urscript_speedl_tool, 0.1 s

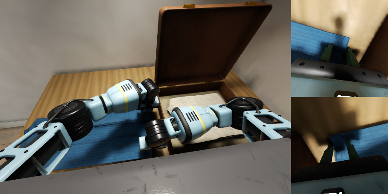R 22 581 135, -7 100 -1, -99 -7 -15, 39. L 5 581 337, -7 100 0, 99 7 15, 39. Base. Head -8 52. Camera 1355, 0 79 62, 100 0 0

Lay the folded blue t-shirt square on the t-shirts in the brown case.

speedl(in_tool([-0.007, 0.002, -0.001, -0.07, -0.04, 0.08]), a=5) # right
rq_move(172) # right
speedl(in_tool([0.002, -0.019, 0.000, 0.05, 0.01, 0.00]), a=5) # left
rq_move(174) # left
set_base([0.000, 0.000, 0.00])
set_head([0.00, 0.00])
